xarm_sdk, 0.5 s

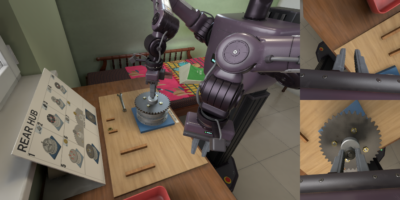R 423 -52 165, 0 0 -100, -50 -87 0, 23. L 402 268 168, 0 0 -100, 80 -60 0, 19. Base. Camera 633 459 552, -28 -74 -61, -94 34 2
right.set_servo_cartesian([423.2, -51.8, 164.9, -179.9, 0.1, -30.1])
right.set_gripper_position(176)
left.set_servo_cartesian([401.6, 267.7, 168.0, -180.0, 0.1, 52.9])
left.set_gripper_position(146)
base.move(0.0, 0.0, 0.0)

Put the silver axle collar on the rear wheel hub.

right.set_servo_cartesian([423.7, -52.6, 149.4, -179.9, 0.1, -30.1])
right.set_gripper_position(73)
left.set_servo_cartesian([402.0, 267.7, 167.9, -180.0, 0.1, 52.9])
base.move(0.1, 0.0, 0.0)
